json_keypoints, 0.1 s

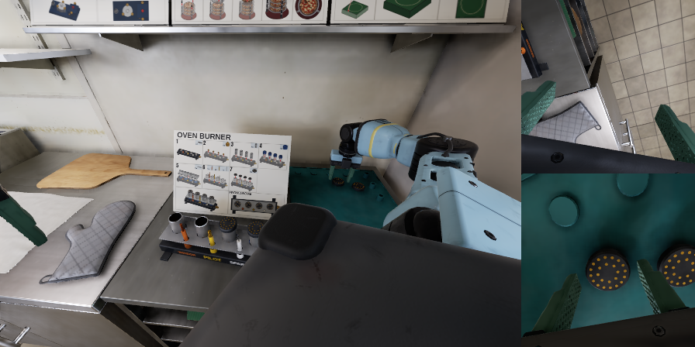R 211 -796 45, 0 0 -100, -94 -35 0, 63. L 431 31 339, 0 0 -100, 0 100 0, 110. Base. Head -55 36. Camera 119 -72 538, 46 -66 -59, -82 -57 0
{"right": {"points": [211.7, -796.3, 165.2, 250.4, -782.0, 45.1, 172.6, -810.8, 45.2]}, "left": {"points": [431.0, 31.3, 459.1, 431.2, 96.3, 339.1, 431.3, -33.7, 339.1]}, "base": [0.0, 0.0, 0.000], "head": [-0.960, 0.629]}

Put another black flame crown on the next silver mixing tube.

{"right": {"points": [211.8, -796.6, 157.2, 250.5, -782.3, 37.1, 172.7, -811.1, 37.3]}, "left": {"points": [431.0, 31.3, 459.0, 431.2, 96.2, 339.0, 431.3, -33.8, 339.1]}, "base": [0.0, 0.1, 0.000], "head": [-0.958, 0.629]}
